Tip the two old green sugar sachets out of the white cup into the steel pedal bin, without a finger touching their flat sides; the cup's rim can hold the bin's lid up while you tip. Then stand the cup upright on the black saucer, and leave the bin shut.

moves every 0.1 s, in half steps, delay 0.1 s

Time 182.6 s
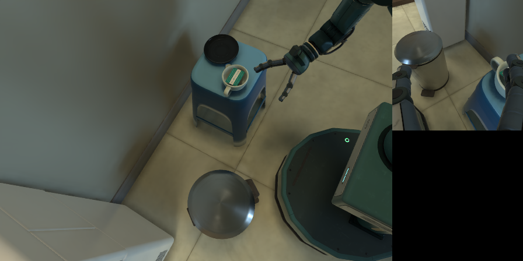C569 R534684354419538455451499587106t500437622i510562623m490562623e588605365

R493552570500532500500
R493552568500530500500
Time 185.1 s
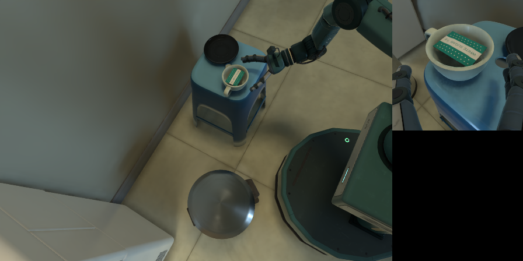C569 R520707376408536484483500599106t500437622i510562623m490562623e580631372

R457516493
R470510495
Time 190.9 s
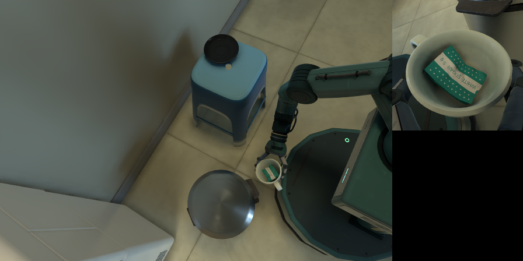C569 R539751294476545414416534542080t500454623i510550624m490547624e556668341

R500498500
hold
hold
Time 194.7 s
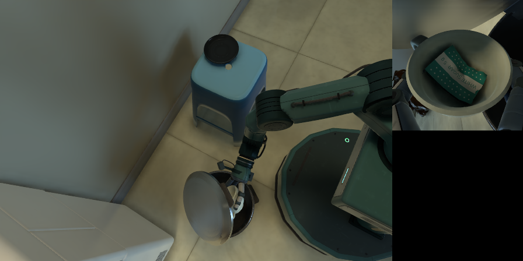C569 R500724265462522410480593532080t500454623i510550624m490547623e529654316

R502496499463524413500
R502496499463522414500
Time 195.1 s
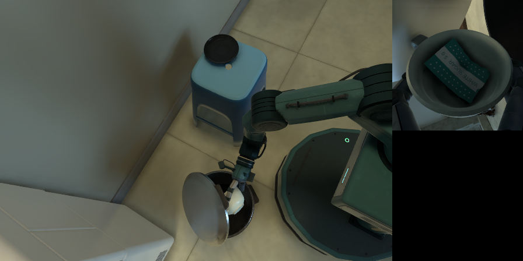C569 R500724265462522410536593508080t500454623i510550624m490548623e527654315

R500498500483512459500
R500498500489506474500
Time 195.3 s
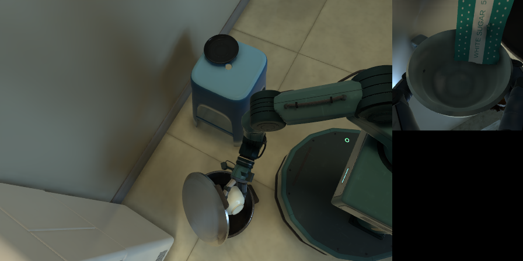C569 R500724265461523411556583497080t500454623i510550624m490548623e526654315

R502498499493502487500
hold
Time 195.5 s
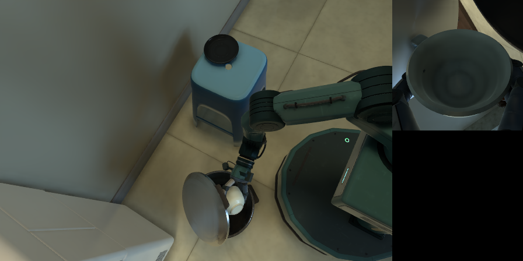C569 R500724265462523410561579494080t500454623i510550624m490548623e526654315

R502496501500500500500
hold
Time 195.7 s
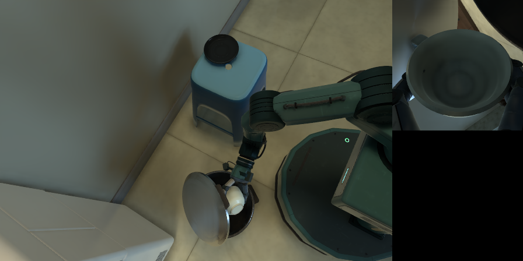C569 R500724265462522410561579494080t500454623i510550624m490548623e526654315

hold
R500498500
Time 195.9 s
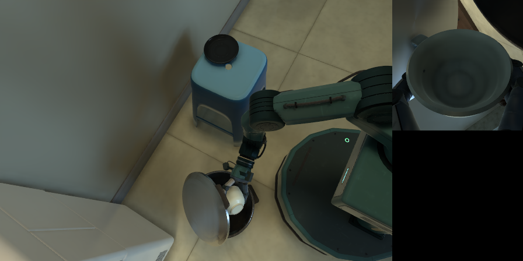C569 R500724265462523410561579494080t500454623i510550624m490548623e525654315

hold
R500498500501500504500e508502500
R502498499507496519500
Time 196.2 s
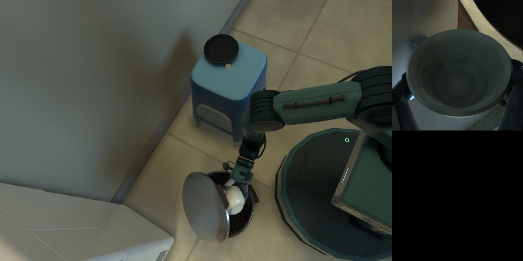C569 R500724265462523410561579494080t500454623i510550624m490548623e526654315

R502496499516490539500
R502496499529484563500
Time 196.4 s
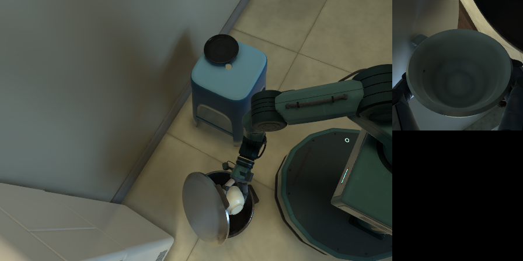C569 R500724265462522410557582496080t500454623i510550624m490548623e527654315

R501498502536480582500
R501498502538476591500
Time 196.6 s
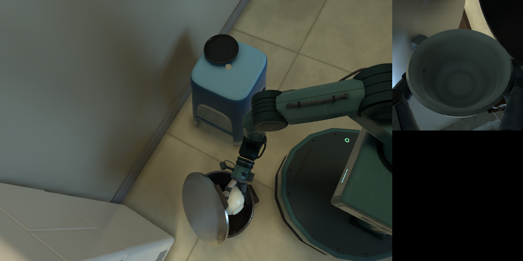C569 R500724265462523410537592508080t500454623i510550624m490548623e527654315

R502498499540476591500
R502498499540478591500
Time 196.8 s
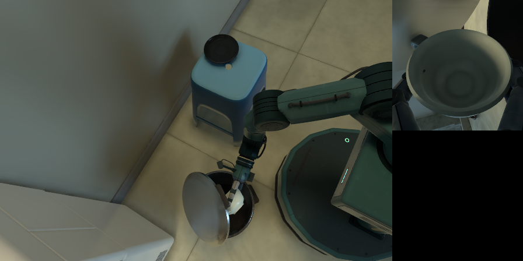C569 R500724265462522410504597523080t500454623i510550624m490548623e528654316

R502498501538478591500e521506503
R502498501538476591500
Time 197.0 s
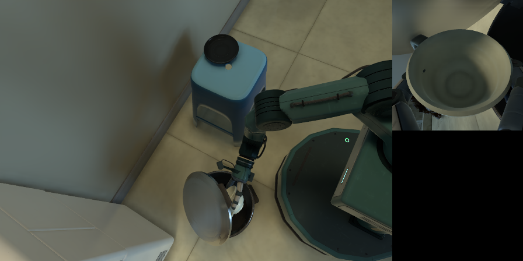C569 R500724265462523410470588535080t500454623i510550624m490548623e529654315

R502496499538478589500
R500498500535482578500
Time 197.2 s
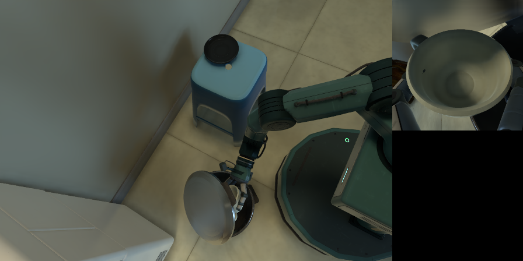C569 R500724265462522410439567542080t500454623i510550624m490548623e532655316

R502498501527486563500
R510500506517492541500
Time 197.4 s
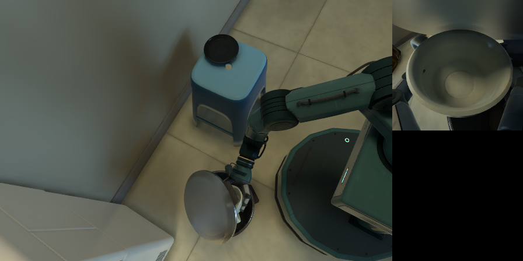C569 R500724265462523410420540544080t500454623i510550624m490548623e533655316

R519504511508500523500
R534512520505506519500
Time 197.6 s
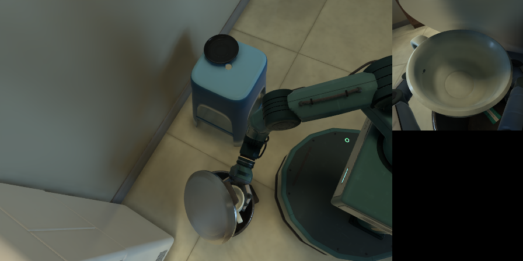C569 R501724265461522411413521544080t500454623i510550624m490547623e535656317

R547518529506508523500
R553520538504510522500
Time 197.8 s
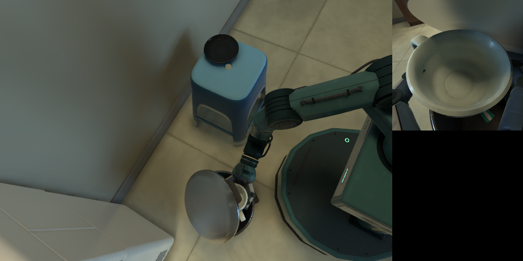C569 R505726268457521412413514547080t500454623i510550624m490547623e538658319

R556520541500508515500
R553520544496504501500
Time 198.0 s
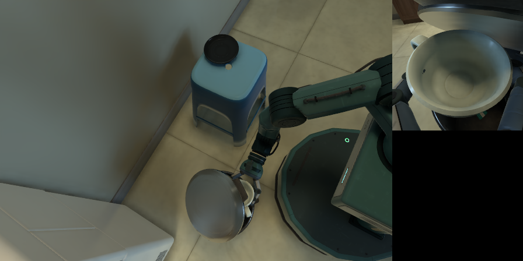C569 R509728271453519414413508549080t500454623i510550624m490547623e540660320

R549520545495500489500
R546522542496496478500
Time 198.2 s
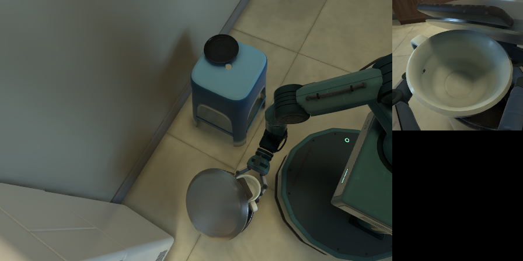C569 R515730276451517415414507551080t500454623i510550624m490547623e544663324

R545526538498492469500
R540532535504490468500
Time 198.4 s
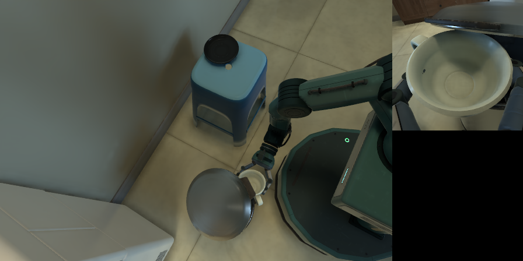C569 R521734281455521413414517549080t500454623i510550624m490547623e548664332

R537536532509488471500
R532540529514488474500
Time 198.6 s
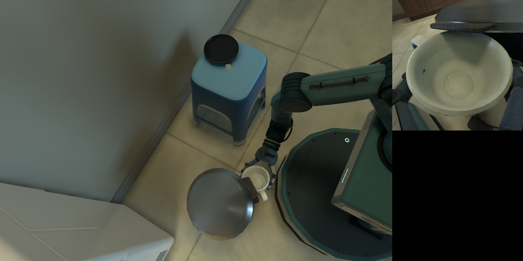C569 R525737284459526412415524547080t500454623i510550624m490547623e549665334

R528544528517488479500
R520540522516488483500
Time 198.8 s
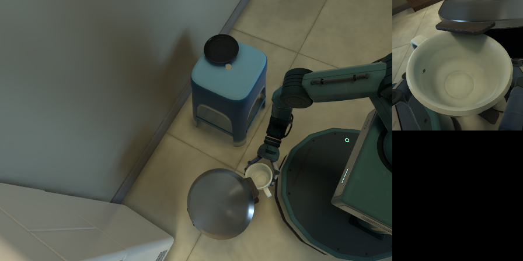C569 R528741287466534412416530544080t500454623i510550624m490548623e550665336

R514532515512492489500
R508522508507496494500
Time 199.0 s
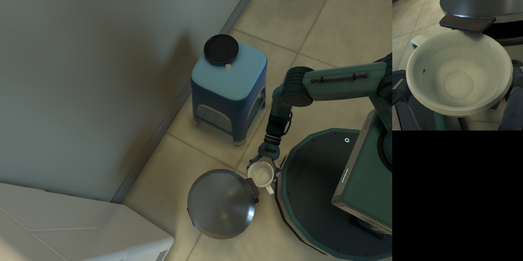C569 R531746290472541413416533542080t500454623i510550624m490548623e551666338

R505514503503498497500
R502508499
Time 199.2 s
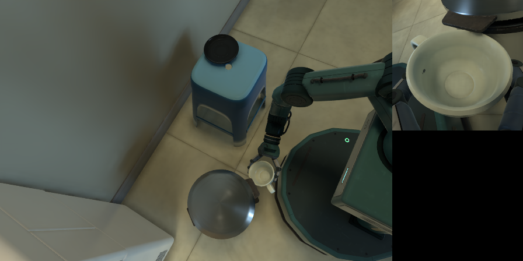C569 R532749291475544414416534542080t500454623i510550624m490548623e552667338

R500506500
R500506500
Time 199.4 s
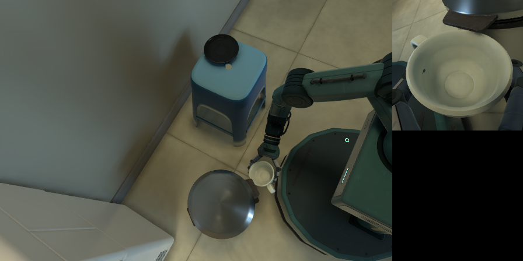C569 R532750291476545414416534542080t500454623i510550624m490548623e552668338

R500506500
R500504500
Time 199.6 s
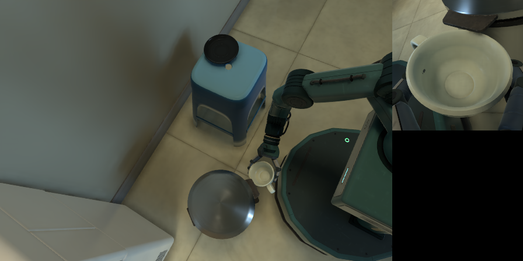C569 R532751291476545414416534542080t500454623i510550624m490548623e553669337

R500502500
hold
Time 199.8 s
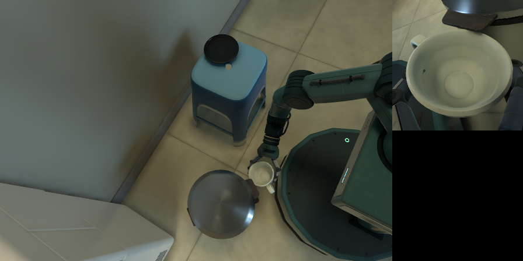C569 R532752291475545414416534542080t500454623i510550624m490547623e553669337

Ri500479501
hold
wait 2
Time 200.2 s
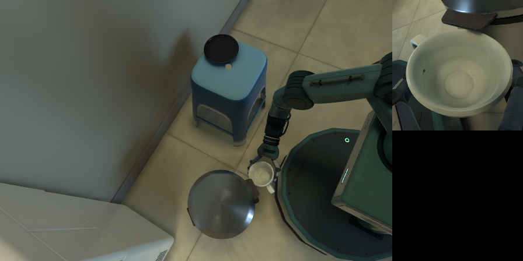C569 R532752291475545414416534542080t500454623i510550624m490548623e553670337

hold
R502498501
hold
R502498499
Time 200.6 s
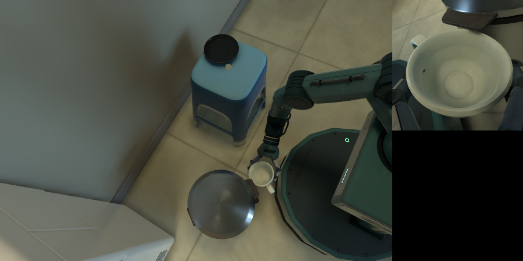C569 R532752291475545414416534542080t500454623i510550624m490548623e553670337

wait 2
R505500503
R509502504
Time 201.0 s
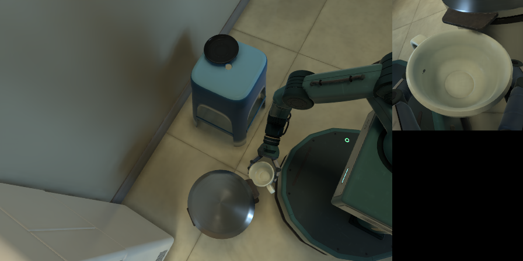C569 R532752291475545414416534542080t500454623i510550624m490548623e553670337

R521496509
R530484511501502502500
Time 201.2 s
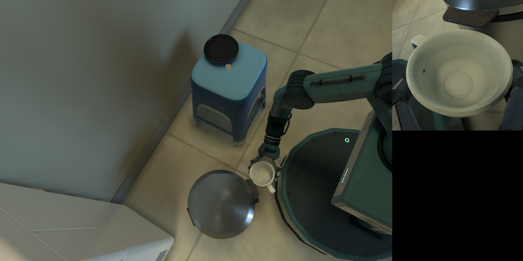C569 R533752292475545414416534542080t500454623i510550624m490548623e554670338

R528458511502506501500
R519432510502510501500
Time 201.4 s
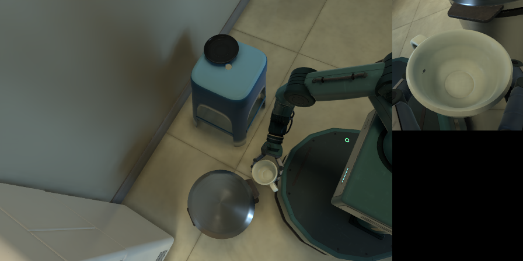C569 R537750293474545415416534543080t500454623i510550624m490548623e554665341

R508414514503516503500e491414521
R496410526503520505500
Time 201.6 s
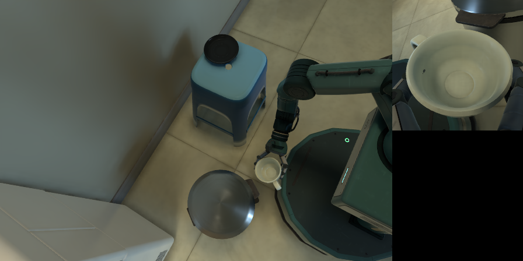C569 R538744294471546416418533546080t500454623i510550624m490548623e553661343

R487420547503522505500
R478434568503524505500
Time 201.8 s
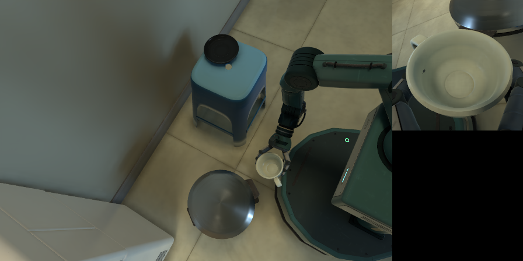C569 R537735297464547419421530553080t500454623i510550624m490548623e553651345

R474444583503526505500
R472450590504528507500
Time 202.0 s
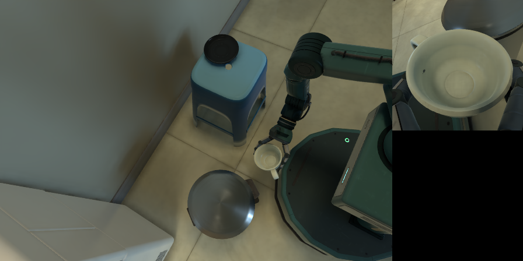C569 R535728304456547424425528560080t500454623i510550624m490547623e555644350

R472454592504528507500
R470456592506528507500
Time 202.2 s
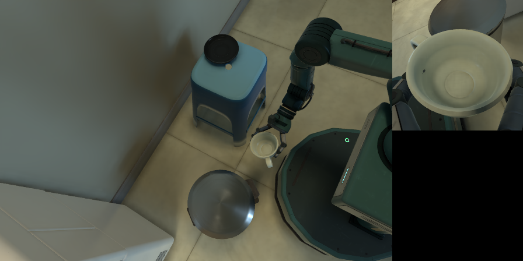C569 R532722314447547430431525568080t500454623i510550624m490547623e559638355

R469458595506528507500
R469462595506530507500
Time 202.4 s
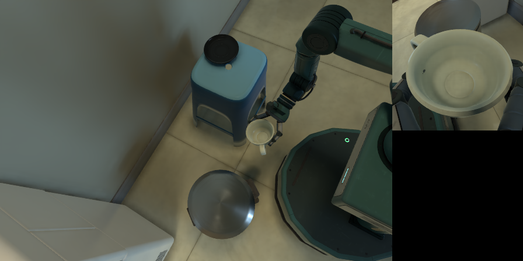C569 R528718324439547437438522576080t500454623i510550624m490547623e563633360

R469464595506530507500
R469464595506528507500
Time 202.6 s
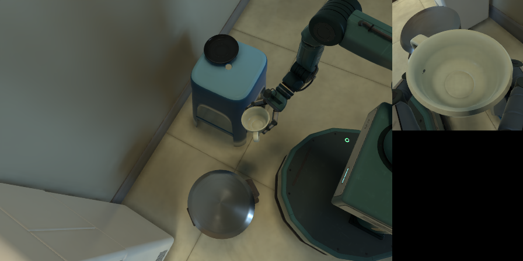C569 R524714335431547445447519582080t500454623i510550624m490547623e567630363

R469464597506528507500
R467468597506530507500
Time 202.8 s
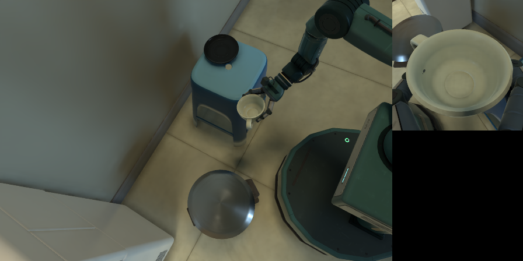C569 R520709348424546455457515589080t500454623i510550624m490547623e571626366

R467474597508530506500
R468478599508530506500
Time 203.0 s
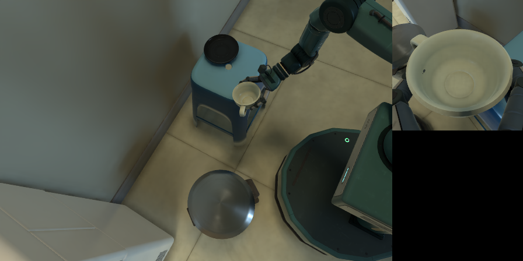C569 R517707356419546462464513592080t500454623i510550624m490547623e572625367

R468480599506530507500
R465482598506528507500
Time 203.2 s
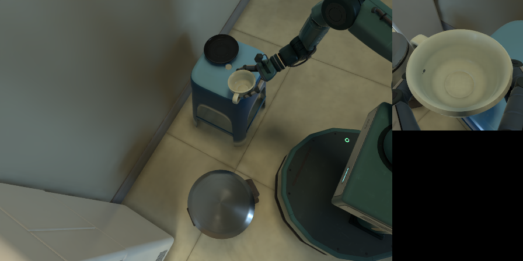C569 R513704367415545473474510596080t500454623i510550624m490547623e573624368

R465484598508528506500
R466484600508530506500e502522506
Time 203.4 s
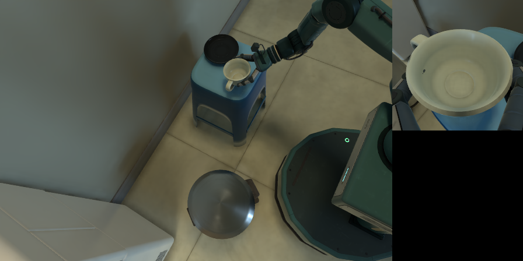C569 R509702380411543485486507599080t500454623i510550624m490547623e573626370

R466490600508530506500
R465494598508530506500
